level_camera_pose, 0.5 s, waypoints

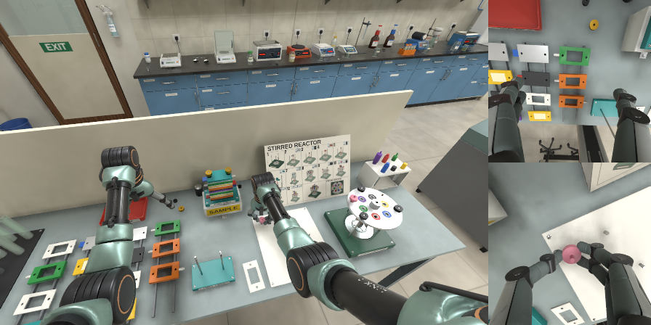R 75 760 468, 4 100 -1, 99 -4 -13, 17, tips 0 -17 144, 12 18 146, -12 16 146. L -331 593 405, 0 100 0, 98 0 21, 126, tips 0 75 145, 12 -74 147, -12 -74 147. Base. Head -12 42. Camera 795, 0 67 74, 100 0 0
R519690367504600499599496487017t500500500i500500500m500500500 L417648351500600500598500521126t500500500i500500500m500500500 B500500500 E500500

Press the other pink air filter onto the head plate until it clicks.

R563668376503600499595497470002t500531482i500473488m500475488
